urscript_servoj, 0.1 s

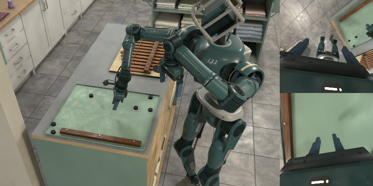R joints 91 51 -112 104 66 -68 85, 496 -269 90, 27 -14 -95, -39 -92 3, 40. L joints 115 31 -74 94 -65 115 -108, 398 123 447, 0 0 -100, 0 -100 0, 110. Torso joints 486. Base. Camera 1030 1013 1297, -37 -68 -63, -87 49 -1
servoj([1.5864, 0.8817, -1.9588, 1.8238, 1.1451, -1.1805, 1.4757]) # right
rq_move(163) # right
servoj([2.0006, 0.5426, -1.2999, 1.6484, -1.1262, 2.0058, -1.8834]) # left
rq_move(0) # left
set_torso([0.486])
set_base([0.000, 0.000, 0.0000])

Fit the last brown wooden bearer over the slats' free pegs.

servoj([1.5502, 0.7022, -1.9061, 1.6342, 1.1744, -1.2258, 1.5860]) # right
